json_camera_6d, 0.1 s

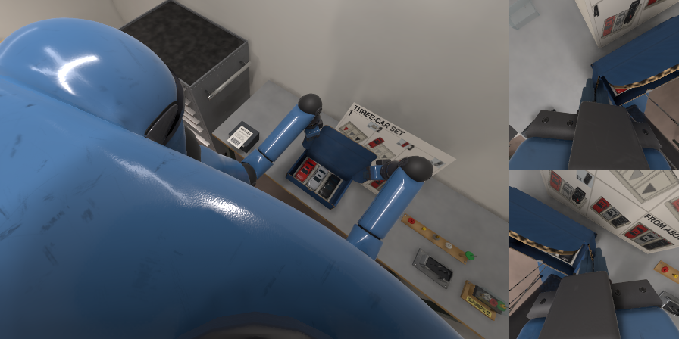R 452 22 740, 3 10 99, 100 -1 -3, 6. L 238 -141 806, 26 29 92, 19 92 -35, 6. Base. Camera 887, 0 -38 -93
{"right": {"position": [0.452, 0.022, 0.740], "rotation": [-0.011, -0.995, 0.102, 1.000, -0.014, -0.026], "gripper": 0.006}, "left": {"position": [0.238, -0.141, 0.806], "rotation": [0.945, -0.267, -0.187, 0.191, 0.919, -0.345], "gripper": 0.006}, "base": [0.000, 0.000, 0.000]}

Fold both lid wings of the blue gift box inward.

{"right": {"position": [0.439, 0.027, 0.741], "rotation": [0.247, -0.968, 0.036, 0.961, 0.240, -0.139], "gripper": 0.000}, "left": {"position": [0.237, -0.127, 0.803], "rotation": [0.848, -0.511, -0.139, 0.455, 0.838, -0.301], "gripper": 0.000}, "base": [0.000, 0.000, 0.000]}
